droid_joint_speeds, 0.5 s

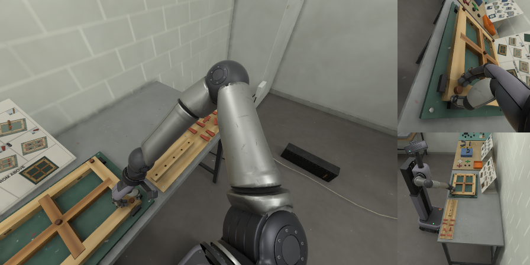R joints 126 33 35 123 -78 -14 0, 398 -14 38, -3 -5 -100, 34 94 -5, 28, tips 12 18 104, 20 58 105, 5 59 104, -8 34 51. Torso joints 773. Base. Head -43 48. Camera 107 -56 586, 49 -46 -74, -68 -73 0

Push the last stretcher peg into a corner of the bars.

[0.06, 0.09, 0.08, 0.04, 0.11, -0.13, -0.09, 0.54, 0.000, 0.000, 0.000, 0.002, 0.003, 0.001, 0.001, 0.003, -0.001, 0.000, 0.000, 0.004, 0.000, 0.000, 0.000, 0.000, 0.00, 0.00]
